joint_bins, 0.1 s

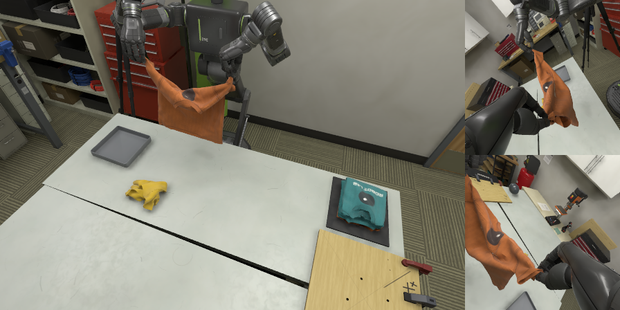R joints 97 20 -54 74 67 -96 24, 568 -78 532, 0 0 -100, 91 40 0, 0, tips 14 41 125, 19 54 126, 5 48 126, -13 47 122, -27 49 110. L joints 94 29 -34 50 85 -114 -49, 546 263 530, 0 0 -100, -24 97 0, 0, tips 15 -39 126, 16 -52 126, 6 -45 63, -10 -43 56, -22 -41 51. Torso joints 351. Base. Camera 1361 532 1026, -65 -20 -73, -32 95 2

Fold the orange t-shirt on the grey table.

128 128 128 128 128 128 128 0 128 128 128 128 128 128 128 128 128 128 128 128 128 128 128 128 128 128 128 128 128 128 0 128 128 128 128 128 128 128 128 128 128 128 128 128 128 128 128 128 128 128
